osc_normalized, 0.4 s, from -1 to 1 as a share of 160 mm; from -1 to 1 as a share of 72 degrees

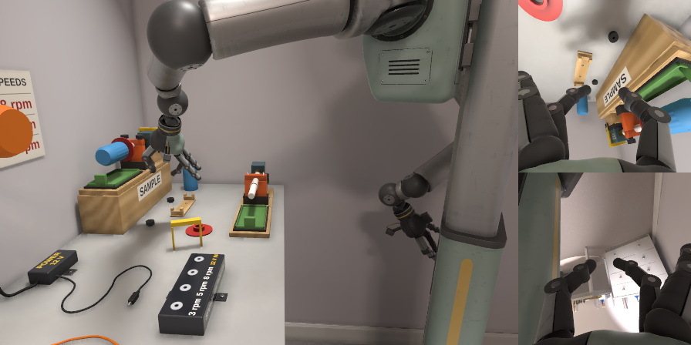R -40 -222 717, -61 -17 -78, 10 -98 14, 25, tips 0 -22 145, 23 102 129, 0 21 146, -23 101 131. L 660 256 998, 46 -17 -87, 67 71 22, 41, tips 0 30 145, 23 -102 130, 0 -28 147, -23 -100 131. Base. Camera -83 851 1241, 54 -80 -27, -83 -56 -1

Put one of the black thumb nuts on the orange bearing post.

[0.000, 0.000, 0.000, 0.000, 0.000, 0.000, 0.61, 0.000, 0.000, 0.000, 0.000, 0.000, 0.000, 0.000, 0.000, 0.000, 0.000, 0.000, 0.000, 0.105, 0.196, -0.034, -0.146, 0.024, 0.281, 0.36, 0.000, 0.000, 0.000, 0.000, 0.000, 0.000, 0.000, 0.000, 0.000, 0.000, 0.000, 0.000, 0.000, 0.000, 0.000]
